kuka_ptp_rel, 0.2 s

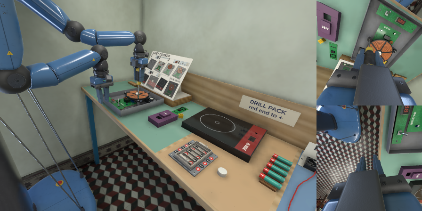R joints -16 -12 117 0 -105 -82, 349 -138 972, 0 0 -100, 99 15 0, 24. L joints -32 44 51 0 -95 -135, 588 -98 1041, 0 0 -100, -24 97 0, 30. Torso joints 845. Base. Camera 80 -840 1295, 61 67 -43, 76 -65 7

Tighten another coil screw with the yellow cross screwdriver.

R: PTP_REL {A1 -0.10, A2 -0.08, A3 0.12, A4 -0.03, A5 0.00, A6 0.09}
L: PTP_REL {A1 -0.05, A2 0.26, A3 0.73, A4 -0.05, A5 -1.15, A6 0.71}
L: GRIP(0.2)
